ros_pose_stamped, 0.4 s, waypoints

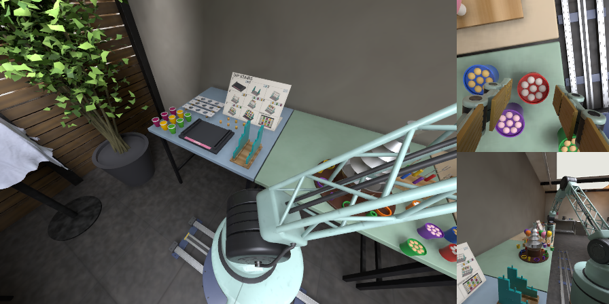R -617 -372 845, 0 0 -100, 30 96 0, 67. Base. Camera 21 142 1443, 35 -59 -73, -86 -51 0
pose: {position: {x: -0.6170, y: -0.3716, z: 0.8446}, orientation: {x: -0.149, y: -0.989, z: 0.001, w: 0.001}}
gripper: {position: 0.0668}
base: {forward: 0.0000, left: 0.0000, turn_left: 0.000}

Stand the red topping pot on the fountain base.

pose: {position: {x: -0.6163, y: -0.3716, z: 0.8133}, orientation: {x: -0.149, y: -0.989, z: 0.001, w: 0.001}}
